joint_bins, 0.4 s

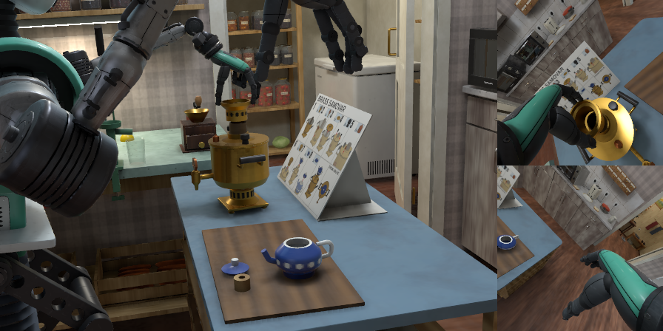R joints 0 82 57 107 88 -104 10, 366 -470 468, 1 0 -100, 100 1 1, 96, tips 15 -12 123, 21 106 124, 4 106 125, -13 107 122, -28 104 102. L joints 85 58 -61 76 85 -71 -10, 618 344 302, 0 1 -100, -91 42 0, 77, tips 15 4 125, 24 -88 126, 6 -87 126, -11 -43 56, -22 -42 51. Torso joints 264. Base. Camera -4 -1128 546, 39 88 -26, 91 -41 -5

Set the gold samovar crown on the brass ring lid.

128 128 128 128 128 128 128 255 128 128 128 128 128 128 128 128 128 128 128 128 128 128 128 128 128 128 128 128 128 128 165 128 129 128 128 128 128 128 128 128 128 128 128 128 128 128 128 128 128 128
